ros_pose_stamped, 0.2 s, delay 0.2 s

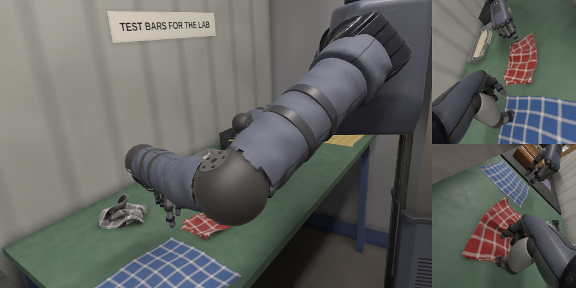R 402 -99 63, 0 0 -100, 34 94 0, 23, tips 11 19 123, 19 72 129, 6 43 74, -10 40 66, -22 39 59. L 491 171 112, 1 1 -100, -13 99 1, 22, tips 15 -21 124, 15 -72 126, 7 -44 74, -10 -40 66, -21 -39 59. Base. Camera 156 809 530, 29 -90 -31, -96 -28 -9
right_pose: {position: {x: 0.4019, y: -0.0994, z: 0.0628}, orientation: {x: 0.174, y: 0.985, z: -0.001, w: 0.002}}
right_gripper: {position: 0.0230}
right_thumb: {thumb_x: 0.0107, thumb_y: 0.0194, thumb_z: 0.1231}
right_index: {index_x: 0.0188, index_y: 0.0716, index_z: 0.1292}
right_middle: {middle_x: 0.0063, middle_y: 0.0432, middle_z: 0.0738}
right_ring: {ring_x: -0.0098, ring_y: 0.0402, ring_z: 0.0657}
right_little: {little_x: -0.0216, little_y: 0.0392, little_z: 0.0594}
left_pose: {position: {x: 0.4913, y: 0.1713, z: 0.1123}, orientation: {x: -0.066, y: 0.998, z: 0.004, w: 0.003}}
left_gripper: {position: 0.0219}
left_thumb: {thumb_x: 0.0148, thumb_y: -0.0212, thumb_z: 0.1241}
left_index: {index_x: 0.0151, index_y: -0.0722, index_z: 0.1255}
left_middle: {middle_x: 0.0066, middle_y: -0.0440, middle_z: 0.0744}
left_ring: {ring_x: -0.0102, ring_y: -0.0402, ring_z: 0.0660}
left_little: {little_x: -0.0212, little_y: -0.0394, little_z: 0.0594}
base: {forward: 0.0000, left: 0.0000, turn_left: 0.000}

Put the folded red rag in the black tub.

right_pose: {position: {x: 0.3978, y: -0.1057, z: 0.0570}, orientation: {x: 0.170, y: 0.985, z: 0.000, w: 0.002}}
right_gripper: {position: 0.0304}
right_thumb: {thumb_x: 0.0137, thumb_y: 0.0154, thumb_z: 0.1231}
right_index: {index_x: 0.0164, index_y: 0.0778, index_z: 0.1260}
right_middle: {middle_x: 0.0063, middle_y: 0.0432, middle_z: 0.0739}
right_ring: {ring_x: -0.0098, ring_y: 0.0402, ring_z: 0.0659}
right_little: {little_x: -0.0215, little_y: 0.0393, little_z: 0.0597}
left_pose: {position: {x: 0.4911, y: 0.1714, z: 0.1120}, orientation: {x: -0.066, y: 0.998, z: 0.004, w: 0.003}}
left_gripper: {position: 0.0217}
left_thumb: {thumb_x: 0.0149, thumb_y: -0.0210, thumb_z: 0.1241}
left_index: {index_x: 0.0150, index_y: -0.0720, index_z: 0.1255}
left_middle: {middle_x: 0.0066, middle_y: -0.0441, middle_z: 0.0739}
left_ring: {ring_x: -0.0103, ring_y: -0.0404, ring_z: 0.0654}
left_little: {little_x: -0.0209, little_y: -0.0394, little_z: 0.0594}
